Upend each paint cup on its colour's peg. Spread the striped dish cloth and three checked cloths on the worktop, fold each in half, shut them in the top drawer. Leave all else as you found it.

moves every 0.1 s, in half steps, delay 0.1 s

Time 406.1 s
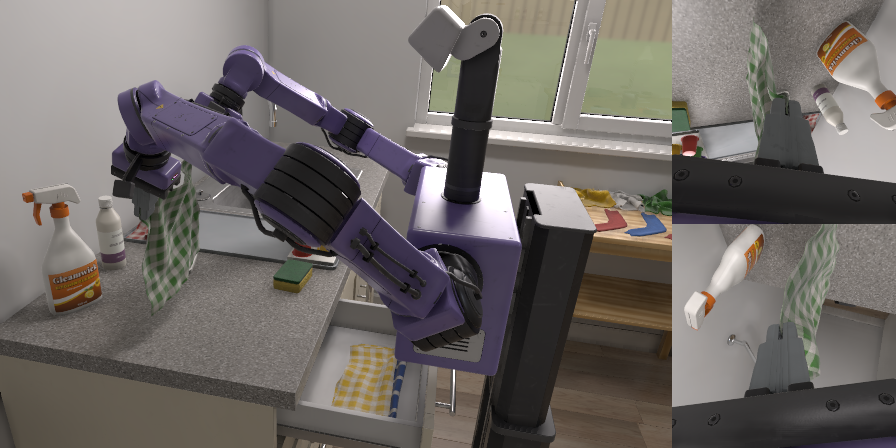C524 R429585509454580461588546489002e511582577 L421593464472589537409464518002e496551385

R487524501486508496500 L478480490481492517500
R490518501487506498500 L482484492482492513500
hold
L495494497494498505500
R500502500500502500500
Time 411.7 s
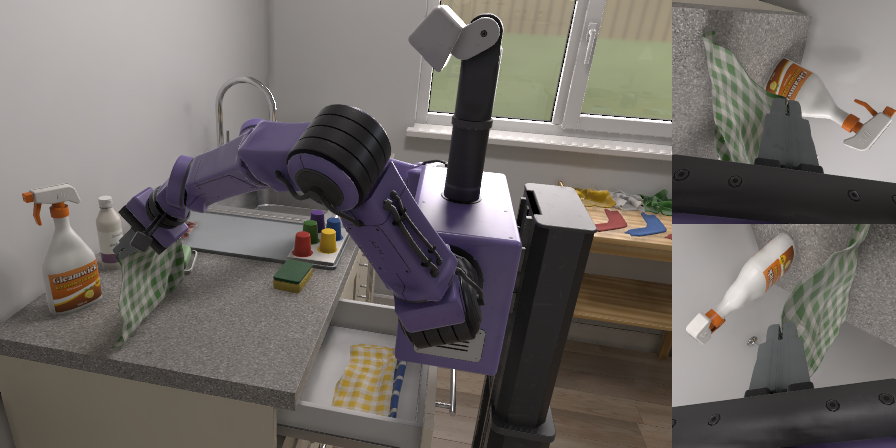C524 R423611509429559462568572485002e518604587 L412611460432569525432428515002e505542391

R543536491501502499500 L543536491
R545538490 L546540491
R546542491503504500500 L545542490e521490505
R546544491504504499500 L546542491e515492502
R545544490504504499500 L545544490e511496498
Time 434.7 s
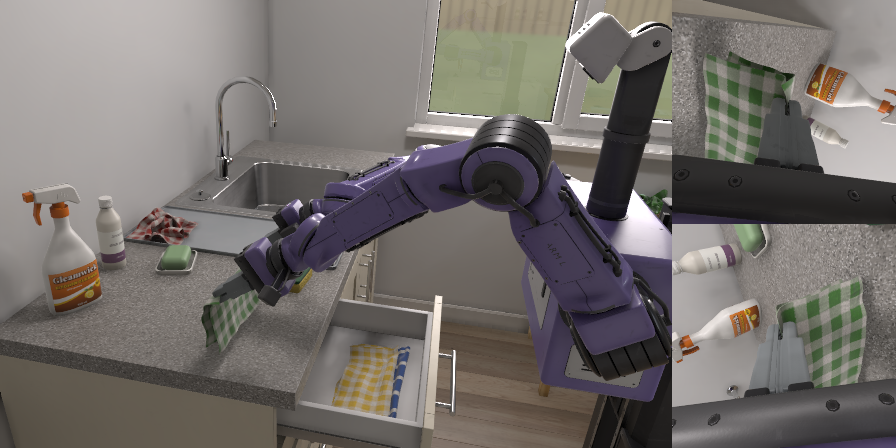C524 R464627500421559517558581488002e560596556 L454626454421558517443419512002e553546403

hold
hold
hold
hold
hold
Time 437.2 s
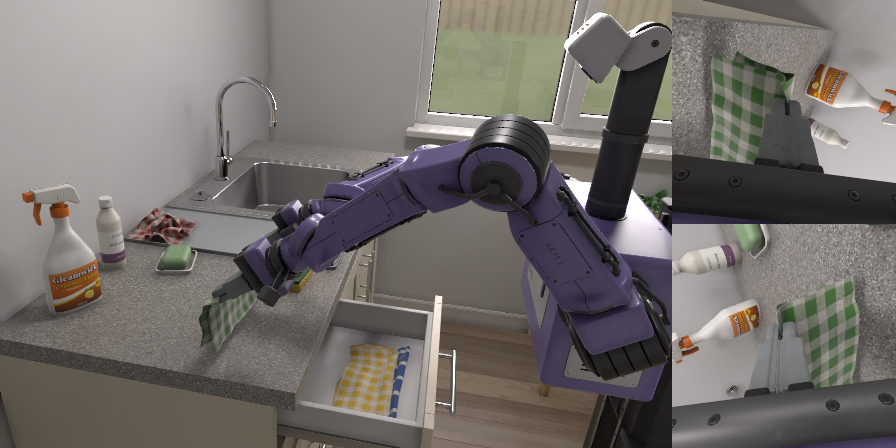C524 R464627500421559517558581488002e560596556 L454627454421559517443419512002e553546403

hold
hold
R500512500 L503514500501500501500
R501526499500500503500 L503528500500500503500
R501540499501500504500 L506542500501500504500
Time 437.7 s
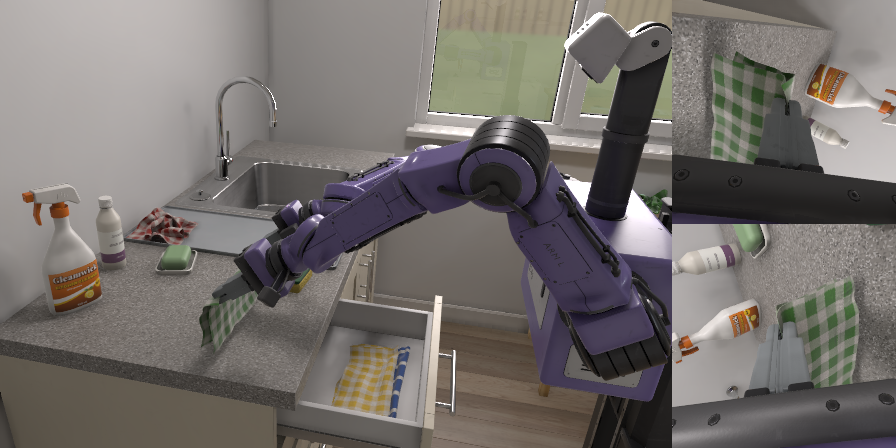C524 R464628500421559517558581488002e560596556 L454628454421558517443419512002e552546403

R503544500500500506500 L506546500501500504500
R507538499 L511540498
R514528498500500503500 L519530497
R523520496 L526520496
R530516495 L530516495
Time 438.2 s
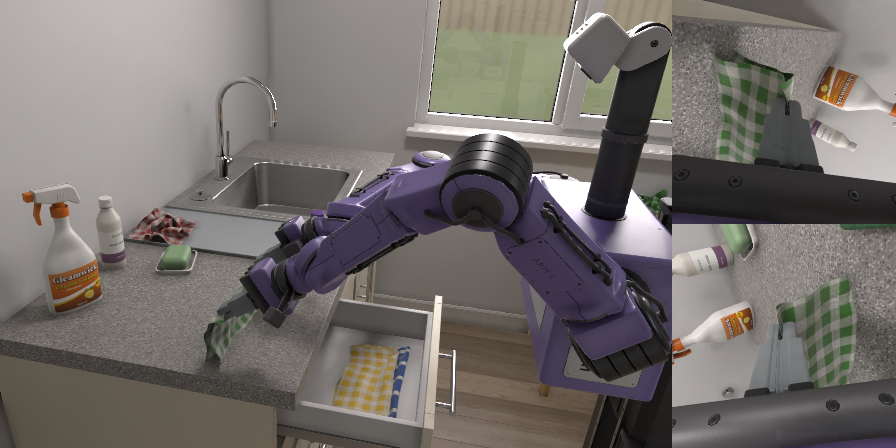C524 R465636499419557517555582488002e560600557 L456636453419557517445418512002e547550399

R534514494 L532514493501500501500
R534514494 L533512492
R534512494501500501500 L533512492
R534512494 L534512494
R533514492 L533514495499500501500
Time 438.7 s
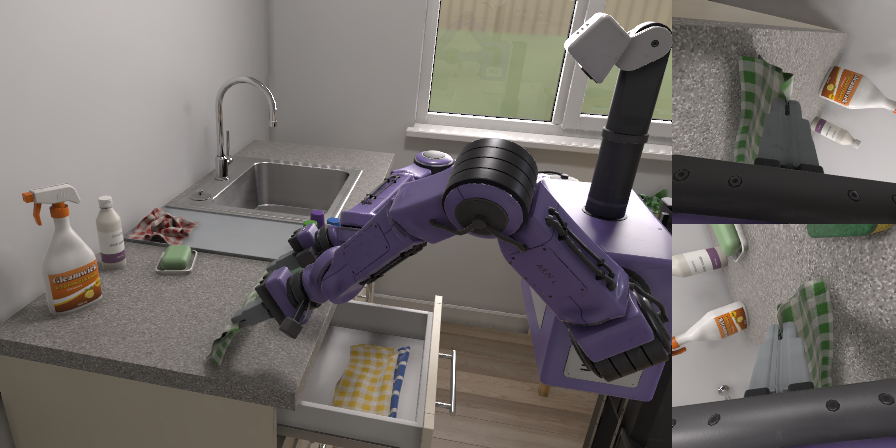C524 R472638498419556517555583488002e561601559 L463638452419556518445417511002e547551395

R532516493 L532516493
R532518493 L530516492500500503500
R532518493500500503500 L532518493
R532518493 L532518493
R532518493 L532518493500500503500
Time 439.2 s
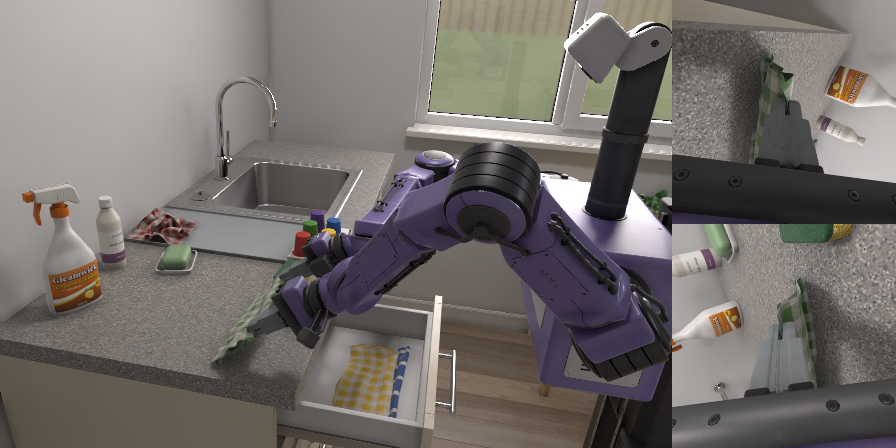C524 R479642497418555517554583488002e562601561 L469642450418555518446417512002e547551392

R530518495 L532518493
R532518493501500501500 L532518493
R532518493 L530520495
R532520493 L532520493
R532520493 L532520493
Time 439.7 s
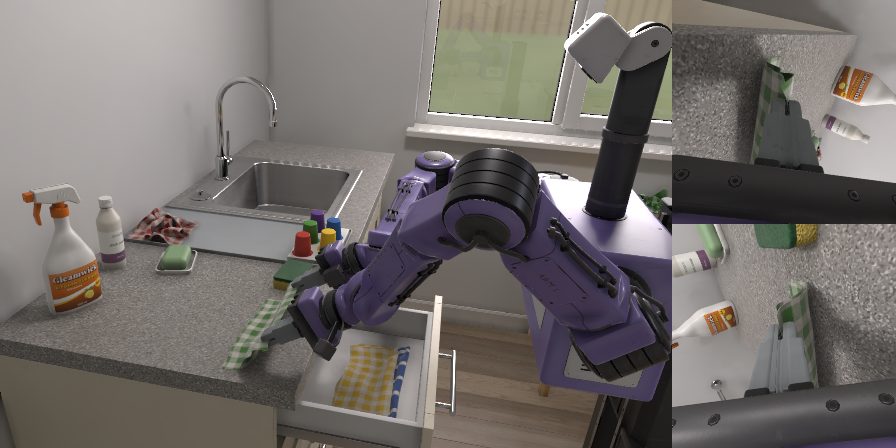C524 R485646495418554518553584489002e563602562 L476646449418554518447416512002e547552390

R532520493 L533520495
R532520493 L532520493
R532520493 L532520493
R532520493 L532520493
R532520493e503518503 L530520495
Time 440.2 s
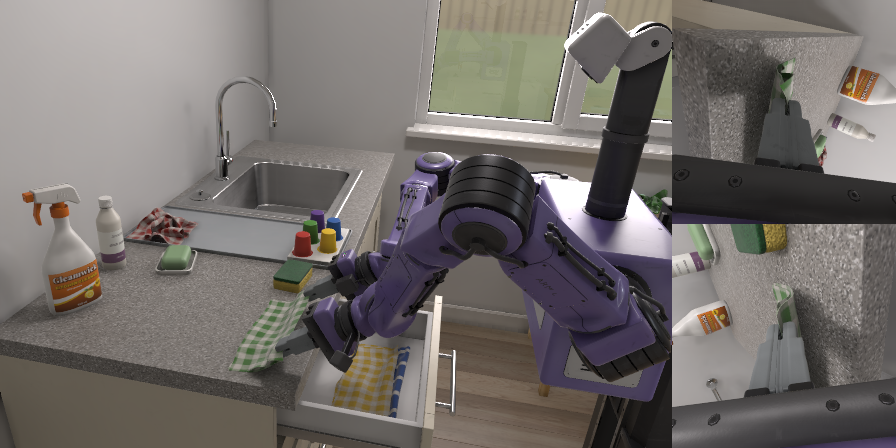C524 R492650494418554518553584489002e563603562 L482650448418554518447416512002e545554389

R529522493e503526503 L530520495
R529522493e503526503 L530520495
R527522495e501518501 L529522493
R529522493e503526500 L529522493
R527522495e504528502 L527522495
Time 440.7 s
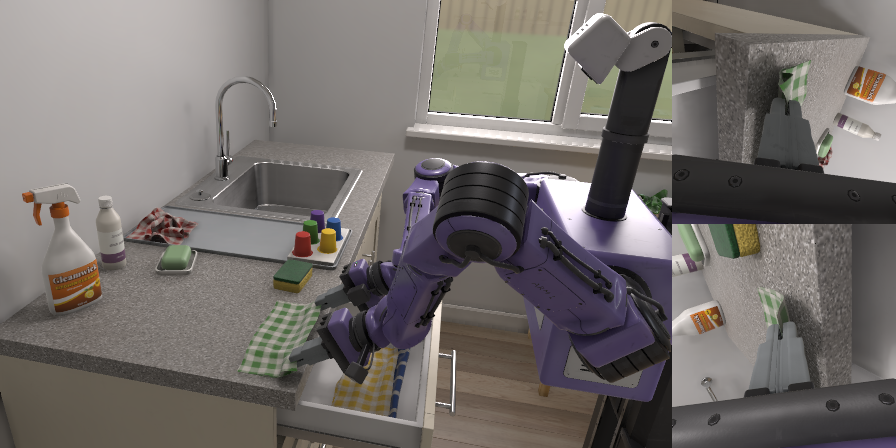C524 R498654492418554518553584489002e563607562 L489654446418554518447416512002e544556389

R526522496e504526502 L526522496
R521518497e503518500 L520518496
R519514497 L517514495
L511508498
R506504498
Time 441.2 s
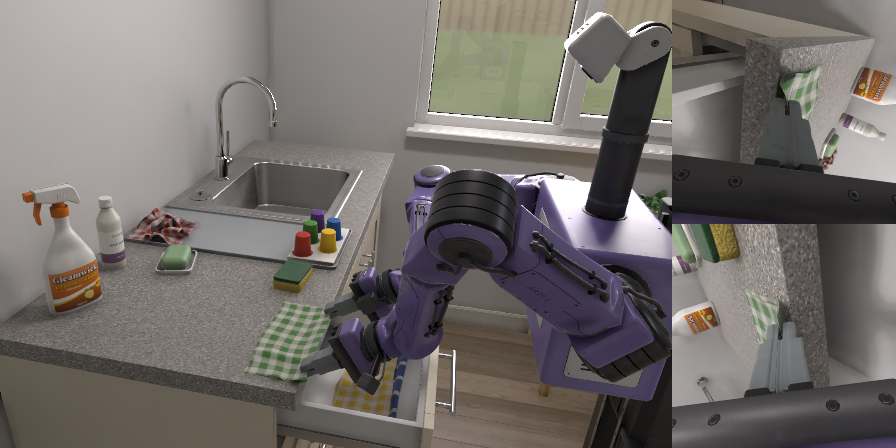C524 R502658492418554518553584489002e564611562 L493658445418554518447416512002e542558389

hold
L500500500
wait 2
R500500500500500500538 L501500499501500501538
L501502499
R503502500
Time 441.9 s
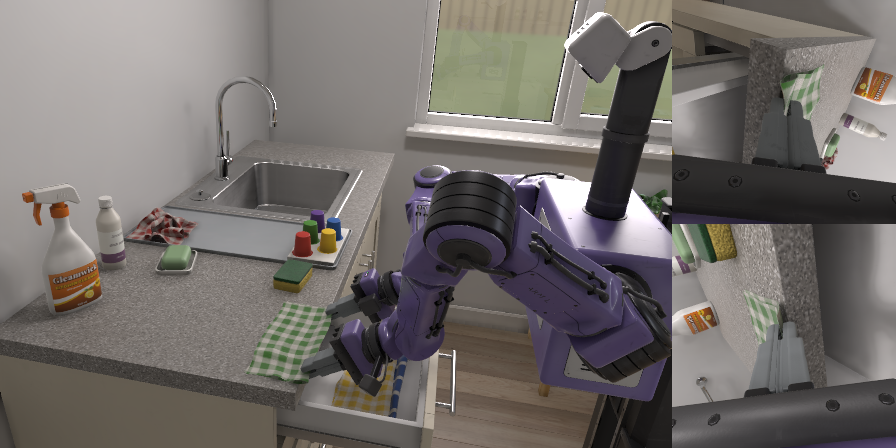C524 R503658491418554518553584489007e564611562 L494658445418554518447416512019e541558389

L501504499
R501504499 L500504500
R500504500 L500506500
R500506500 L500506500
hold
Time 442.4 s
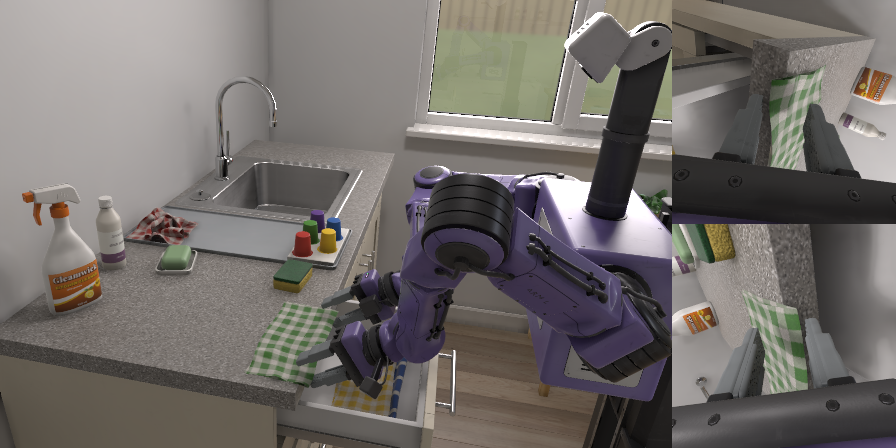C524 R503659491418554518553584489040e564612562 L494659445418554518448416511040e541559389

R500504500 L500502500
hold
hold
hold
R497500500499500501490 L499500501500500500490
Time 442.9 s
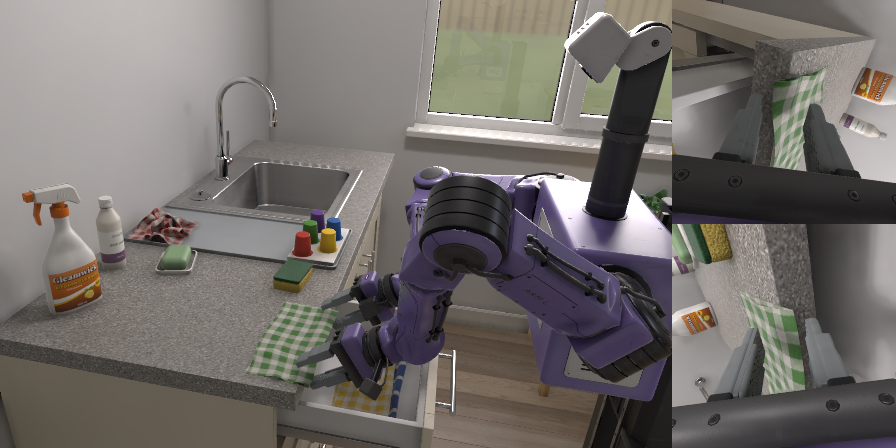C524 R503660491418554518553584489040e564612562 L494660445418554518448416511040e540560389

R496500501499500501478 L497500500500500500478
hold
L499500501
hold
R500498500500500500491 L500500500500500500482
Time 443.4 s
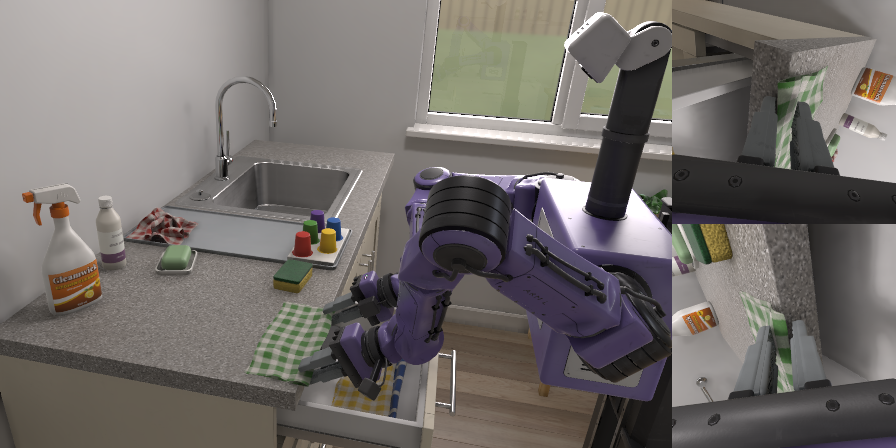C524 R503660491418554517553584488018e564612562 L493660445418554518448416511018e540560389

R500498500500500500491 L500500500
R500500500500500500494
R500500500500500500494
R500500500500500500494
R500500500500500500494
R500500500500500500495
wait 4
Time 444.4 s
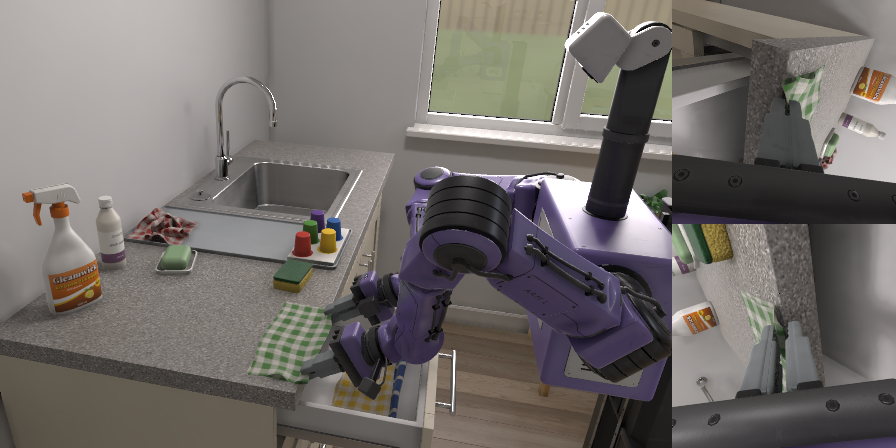C524 R503660491418554517553584488011e564612562 L493659445417553518448415511002e540560389

R500500500500500500519
hold
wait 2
R499500501501500504500
R499500501503500513500e503520497
R500500500506500522500
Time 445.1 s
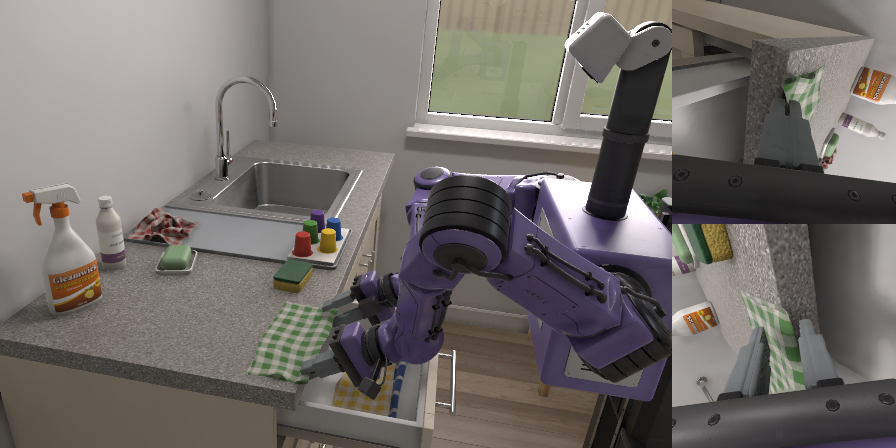C524 R503660491417553517552585488030e564612562 L493659445417553518448415511002e540560389

R501500499507500529500e499530487
R501500499508500533500e501532489
R501500499507500532500e501534486
R500500500506500524500
hold
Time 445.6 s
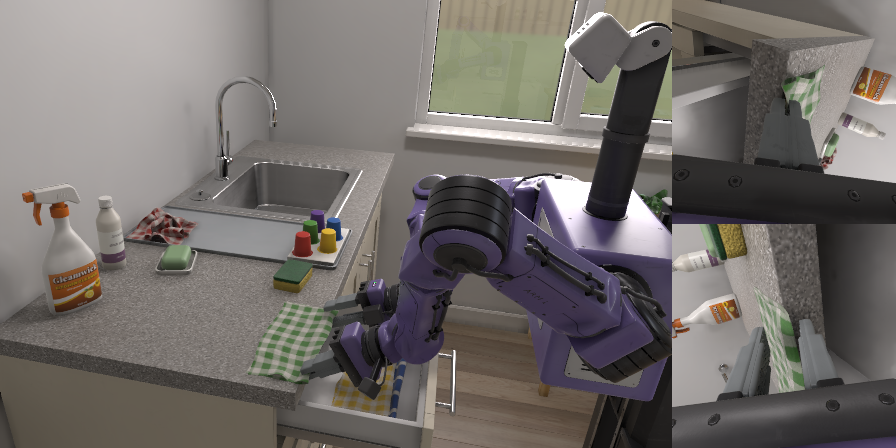C524 R503660491409536520535593492030e564618561 L493659445417553518448415511002e540560389

hold
hold
R500500500501500501486
hold
hold
